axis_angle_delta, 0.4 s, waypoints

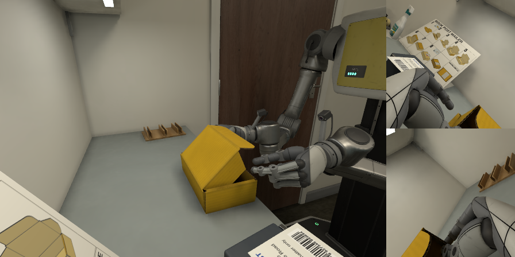R 659 -112 98, 90 42 -8, 42 -91 0, 0, tips 17 42 134, 18 58 136, 7 49 67, -11 46 60. L 627 110 114, 77 -60 -23, -62 -78 -3, 18, tips 15 -27 134, 17 -74 135, 7 -47 80, -11 -44 71. Base. Camera 892 441 343, -30 -90 -32, -95 32 -2

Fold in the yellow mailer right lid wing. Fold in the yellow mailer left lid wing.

right position: 0.0 0.1 -0.3; rotation: -0.12 0.81 0.58 0.6; thumb: 0.5 1.9 -0.7; index: 0.5 -2.3 -1.0; middle: 0.0 0.0 0.0; ring: 0.0 0.0 0.0
left position: 0.5 1.4 3.2; rotation: 0.53 0.51 -0.68 23.7; gripper: 2.5; thumb: -0.1 0.5 0.0; index: 0.0 -0.6 0.0; middle: 0.0 0.0 -0.1; ring: 0.0 0.0 0.0
